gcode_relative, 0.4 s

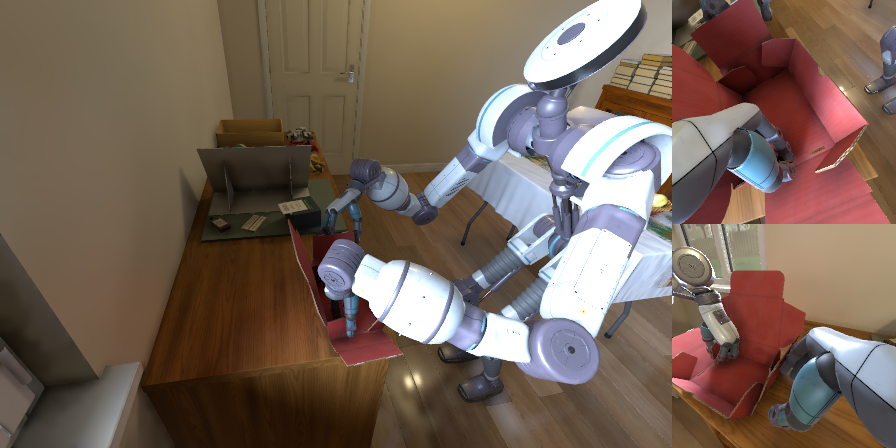R 685 -58 103, -1 55 -84, 98 19 11, 56, tips 22 20 153, 30 96 155, 6 96 154. L 746 218 24, -8 39 -92, -5 92 39, 0, tips 25 -46 152, 32 -65 154, 6 -65 151. Base. Camera 926 737 726, -21 -80 -56, -97 23 4

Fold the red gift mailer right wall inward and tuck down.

T1 G91 G1 X2.4 Y48.3 Z16.9 A-15.3 B-3.7 C5.2 S59.7
T1 M100 (thumb) -0.1 -2.7 0.0
T1 M100 (index) 0.9 2.8 -1.0
T1 M100 (middle) 0.0 2.8 0.0
